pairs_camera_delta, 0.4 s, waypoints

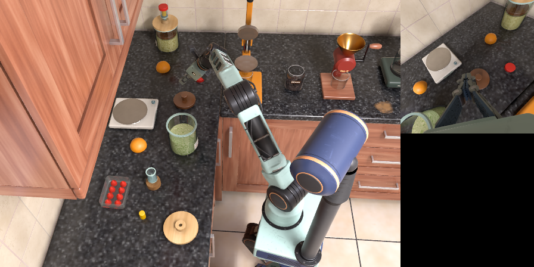R -75 -235 1788, -48 26 84, 52 -68 51, 0. Base. Camera 1445, -4 -62 -78

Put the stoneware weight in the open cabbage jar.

position x=+27 y=+18 z=+51 rotation rx=+0.0 ry=+1.5 rz=+1.8
